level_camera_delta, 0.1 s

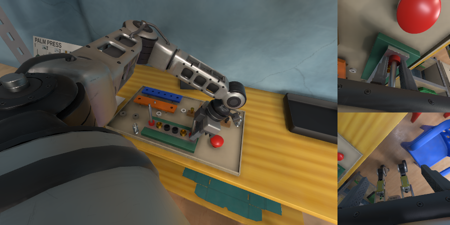R 337 181 58, 0 100 0, 60 0 -80, 110. L 90 455 352, -43 90 6, -13 0 -99, 24. Base. Head 53 45. Camera 513, 0 70 71, 100 0 0

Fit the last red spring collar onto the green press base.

R500500500 L500503500500500500515 B500500500
